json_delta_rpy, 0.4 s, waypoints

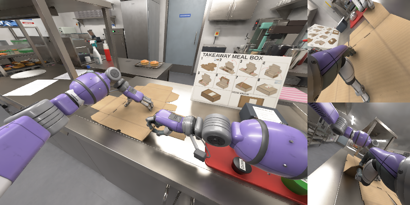R 447 85 947, 12 57 -81, 28 77 58, 0, tips 18 41 106, 19 55 107, 6 43 65, -10 41 59. L 619 206 899, 18 -3 -98, 2 100 -2, 96, tips 13 31 111, 20 -121 113, 3 -122 114, -13 -125 110. Base. Head 13 36. Camera 186 19 1271, 80 18 -58, 22 -98 0

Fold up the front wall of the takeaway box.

{"right": {"position": {"x": 34.5, "y": -6.3, "z": 6.9}, "rotation": {"roll": 2.4, "pitch": 11.6, "yaw": -0.2}, "thumb": {"thumb_x": 3.7, "thumb_y": 21.9, "thumb_z": -17.0}, "index": {"index_x": 4.7, "index_y": -20.8, "index_z": -16.1}, "middle": {"middle_x": 0.0, "middle_y": 0.5, "middle_z": -1.1}, "ring": {"ring_x": 0.0, "ring_y": 0.7, "ring_z": -2.5}}, "left": {"position": {"x": 0.0, "y": 0.0, "z": -14.7}, "rotation": {"roll": -0.2, "pitch": 0.7, "yaw": -0.1}, "thumb": {"thumb_x": 2.7, "thumb_y": -8.0, "thumb_z": 4.6}, "index": {"index_x": 1.0, "index_y": 3.8, "index_z": 2.3}, "middle": {"middle_x": 0.4, "middle_y": 1.1, "middle_z": 0.6}, "ring": {"ring_x": 0.0, "ring_y": -0.6, "ring_z": -0.7}}}
